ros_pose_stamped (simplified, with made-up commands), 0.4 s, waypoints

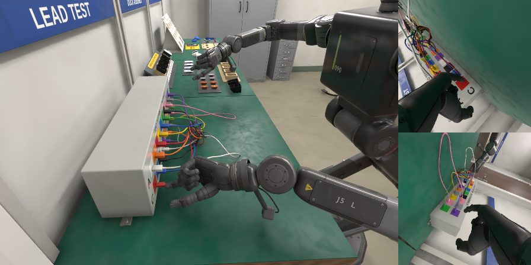R 568 -261 151, 94 -1 -34, 1 100 0, 39, tips 15 21 124, 29 110 121, 6 40 64, -10 37 59, -22 37 55. L 623 322 60, 91 37 -17, -31 90 30, 38, tips 15 -21 124, 22 -108 123, 5 -40 64, -10 -38 58, -22 -38 54. Base. Camera 572 622 431, -2 -83 -56, -100 4 -2
right_pose: {position: {x: 0.5675, y: -0.2610, z: 0.1509}, orientation: {x: 0.002, y: 0.818, z: -0.002, w: 0.575}}
right_gripper: {position: 0.0387}
right_thumb: {thumb_x: 0.0151, thumb_y: 0.0214, thumb_z: 0.1239}
right_index: {index_x: 0.0290, index_y: 0.1098, index_z: 0.1214}
right_middle: {middle_x: 0.0055, middle_y: 0.0404, middle_z: 0.0636}
right_ring: {ring_x: -0.0097, ring_y: 0.0373, ring_z: 0.0589}
right_little: {little_x: -0.0222, little_y: 0.0368, little_z: 0.0546}
left_pose: {position: {x: 0.6232, y: 0.3221, z: 0.0598}, orientation: {x: -0.029, y: 0.766, z: 0.218, w: 0.605}}
left_gripper: {position: 0.0379}
left_thumb: {thumb_x: 0.0152, thumb_y: -0.0214, thumb_z: 0.1241}
left_index: {index_x: 0.0224, index_y: -0.1082, index_z: 0.1231}
left_middle: {middle_x: 0.0054, middle_y: -0.0404, middle_z: 0.0636}
left_ring: {ring_x: -0.0099, ring_y: -0.0375, ring_z: 0.0584}
left_little: {little_x: -0.0220, little_y: -0.0378, little_z: 0.0543}
base: {forward: 0.0000, left: 0.0000, turn_left: 0.000}

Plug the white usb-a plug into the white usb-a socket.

right_pose: {position: {x: 0.5682, y: -0.2611, z: 0.1504}, orientation: {x: 0.002, y: 0.819, z: -0.002, w: 0.574}}
right_thumb: {thumb_x: 0.0152, thumb_y: 0.0219, thumb_z: 0.1239}
right_index: {index_x: 0.0288, index_y: 0.1102, index_z: 0.1212}
right_middle: {middle_x: 0.0054, middle_y: 0.0407, middle_z: 0.0635}
right_ring: {ring_x: -0.0098, ring_y: 0.0375, ring_z: 0.0592}
right_little: {little_x: -0.0214, little_y: 0.0373, little_z: 0.0549}
left_pose: {position: {x: 0.6277, y: 0.3235, z: 0.0615}, orientation: {x: -0.035, y: 0.763, z: 0.220, w: 0.607}}
left_gripper: {position: 0.0316}
left_index: {index_x: 0.0174, index_y: -0.0950, index_z: 0.1270}
left_middle: {middle_x: 0.0054, middle_y: -0.0404, middle_z: 0.0635}
left_little: {little_x: -0.0216, little_y: -0.0379, little_z: 0.0542}
base: {forward: 0.0001, left: 0.0000, turn_left: 0.000}
